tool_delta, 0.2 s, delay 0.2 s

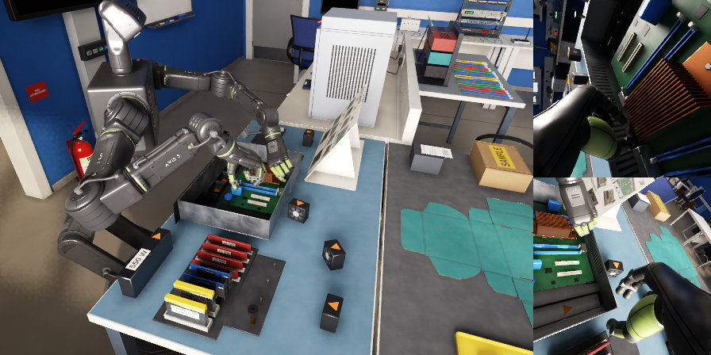R -43 552 797, 1 100 0, 89 -1 46, 39, tips 15 20 125, 23 74 125, 6 74 125, -10 40 66, -21 40 59. L 84 692 1050, 49 87 2, 15 -11 98, 10, tips 15 -29 125, 15 -64 126, 6 -44 75, -10 -41 66, -21 -39 60. Base. Camera 745, 2 56 83, 100 -3 0

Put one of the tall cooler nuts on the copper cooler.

R500500500500500500501t500500500i500500500r500500500l500500500 L506499511500500500499t500500500i500500500m500500499r500500500l500501499 B500500500
